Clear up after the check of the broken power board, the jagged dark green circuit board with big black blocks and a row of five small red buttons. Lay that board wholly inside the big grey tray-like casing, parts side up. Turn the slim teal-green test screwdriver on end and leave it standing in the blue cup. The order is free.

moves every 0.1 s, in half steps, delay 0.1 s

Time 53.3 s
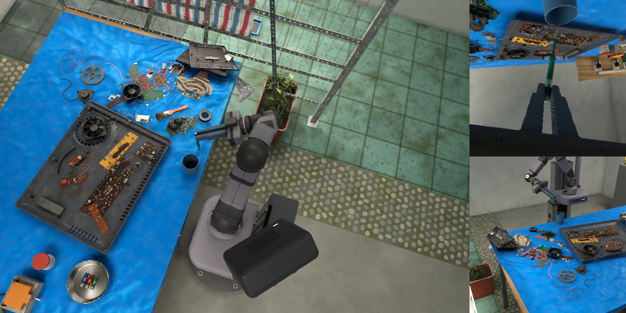C570 R486795374406532488504476403011e530721331

R469502471519478515500
R480504481513484511500
R488502487510490507500
hold
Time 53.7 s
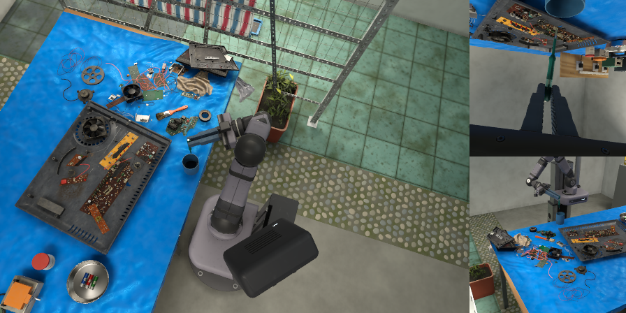C570 R480796369406524477521490403011e529723335

R498500499
hold
hold
R499514498
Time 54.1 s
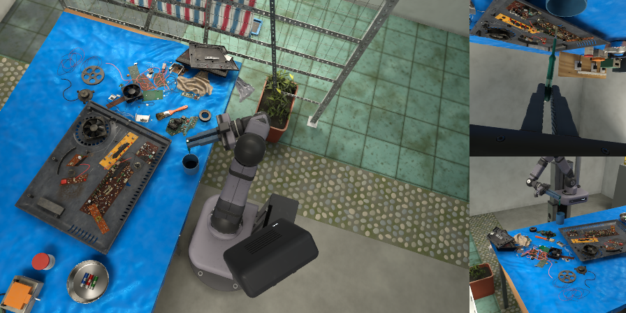C570 R479796369406524477522492403011e529724336

R498532499
R498558499
R498578501
R498584501498498499500
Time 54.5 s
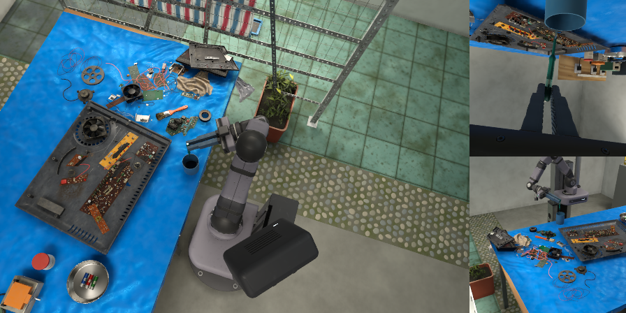C570 R479805368406523477522492403011e530726340

R499580502
R499566504
R499550504502502499500
R499538502
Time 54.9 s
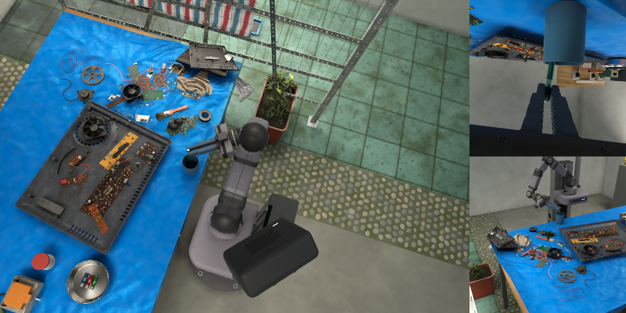C570 R479821369406523476523491403011e533737351

R501528502
R500516500
R500508500
hold
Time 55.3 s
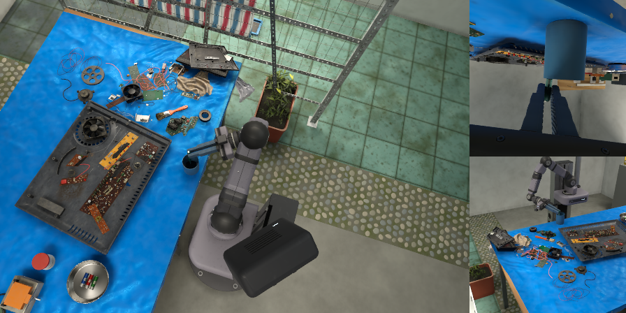C570 R478826369406523477522491403011e534741354

hold
R500502500499500498516
hold
hold
R500500500
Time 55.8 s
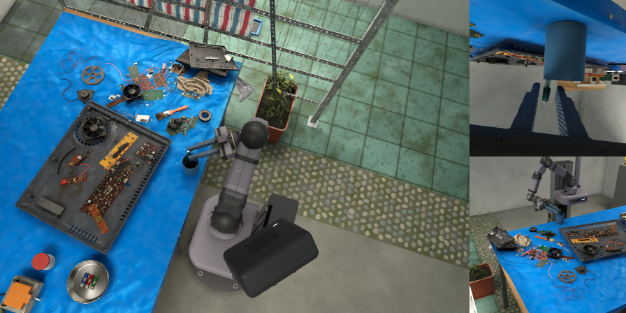C570 R478826369406524476522491403027e534741354

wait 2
R509492502
R518480505
R536460510
R552442514498502501500
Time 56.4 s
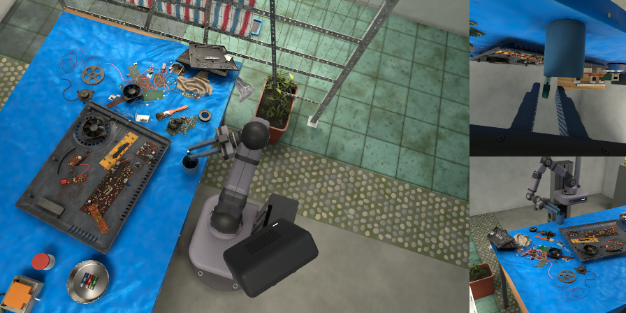C570 R481823370406524476522491403027e536739352

R557438517488510495500
R551444519476520490500
R541456520468528488500
R531468520463532486500
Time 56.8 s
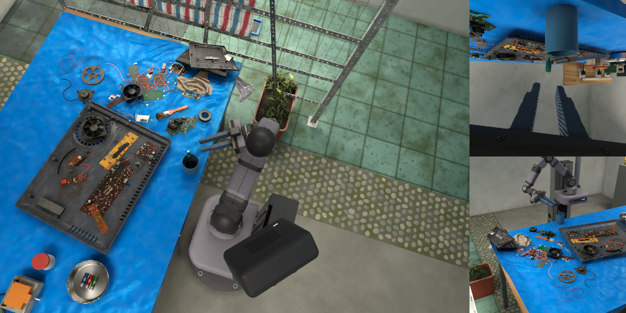C570 R492812373405526482514482403027e538733345

R521478521461532486500
R512486520461532486500
R508494521459532487500
R504498522459532489500
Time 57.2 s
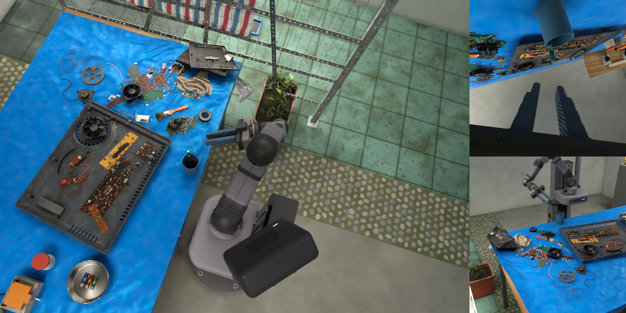C570 R497806378406533497487454412027e537726336

R500504521458532491500
R496506522458532491508
R493508521459532493500
R491510521459532495500
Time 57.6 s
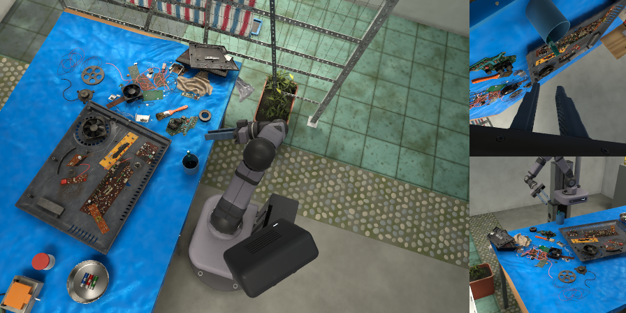C570 R497807383409541507464432437035e535723331

R490512522457532496500
R490514522458532498507
R487514520458534499500
R487516518458534499500
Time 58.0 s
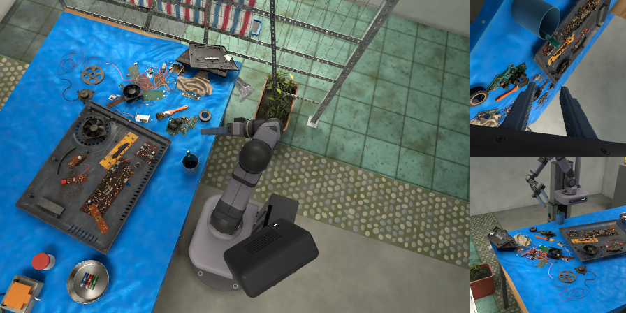C570 R495809387413548514450418472042e532721330

R485516519459534501500
R483516521459534503508
R483516521460534505500
R483516520460534505500
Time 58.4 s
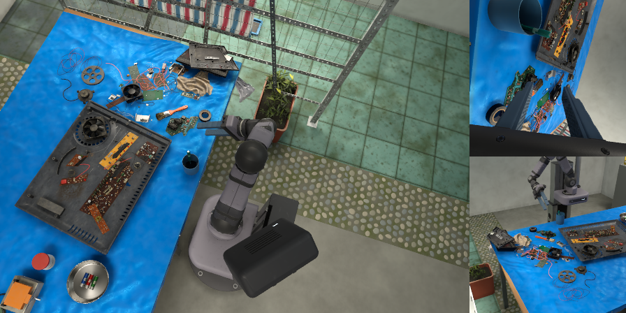C570 R491813392417552520449415512050e529720329

R483516520460534505500
R483516520460534507508
R482518518461534509500
R480518518461536509500
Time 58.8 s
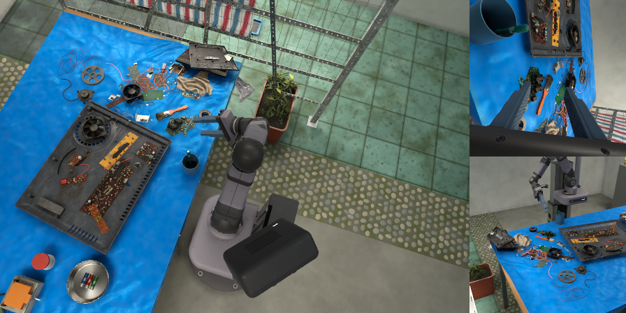C570 R487816396421556524461422549058e527720330

R480518518461536509500
R480518518461534509500
R480518518462534511500
R478520519462536511512
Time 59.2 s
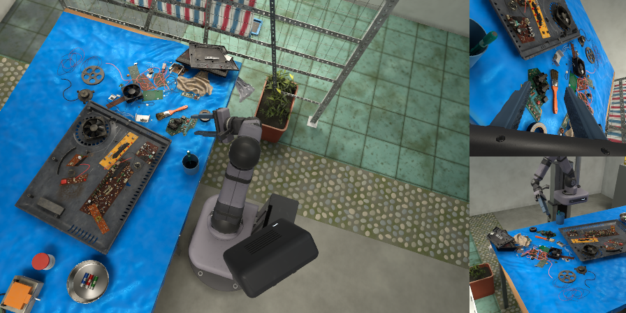C570 R483821400423558527482440578058e524721333

R478522519462536511500
R478522519463536510500
R478522519463536510500
R475524515463534510500
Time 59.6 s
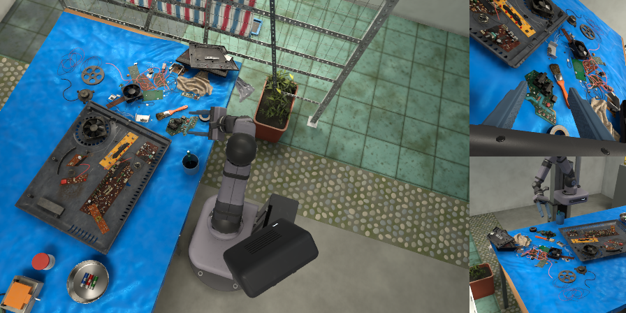C570 R478825404426560530510465593070e522723336

R475528515463534510500
R477526515467530509500
R482520511477522507500
R490512507487516504500
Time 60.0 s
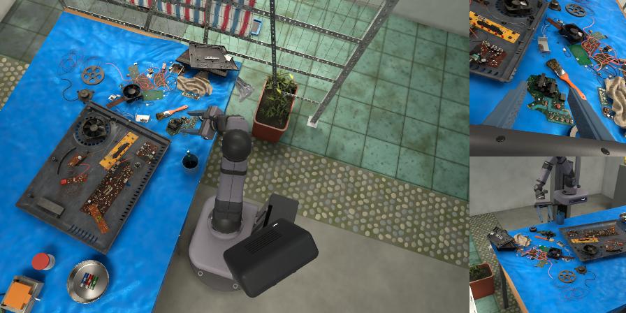C570 R472831408429564531537495593070e518725340

R495506504492508502500
hold
hold
hold
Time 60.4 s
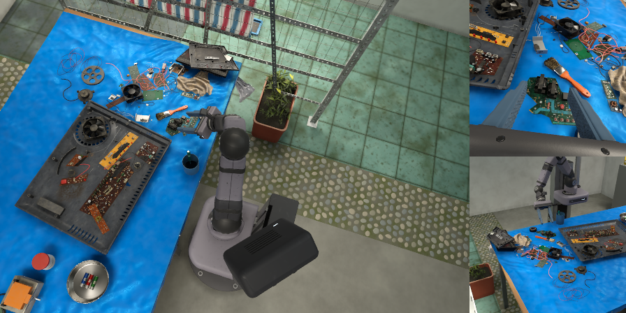C570 R471833409430564531541501591070e518726341

R491514505
R480532510
R466546518502500499500
R456550521
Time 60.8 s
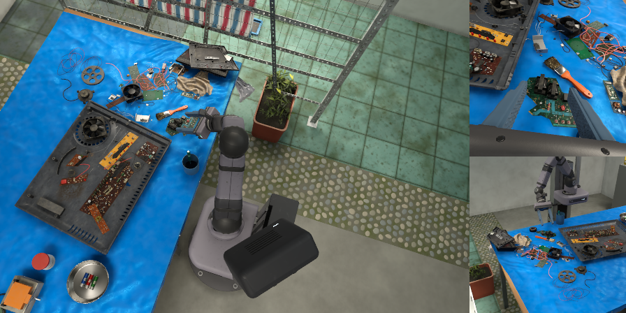C570 R469836410430564531541500591070e517728344

R458544520
R467534516
R480520510
R489510505
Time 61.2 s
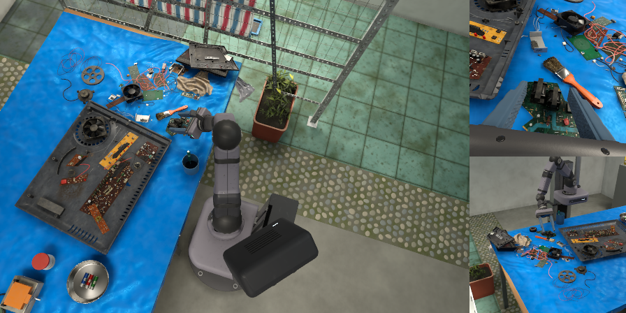C570 R460846414430564532541500591070e512735352

hold
hold
hold
R500500500500502500460
R500502500500502500460
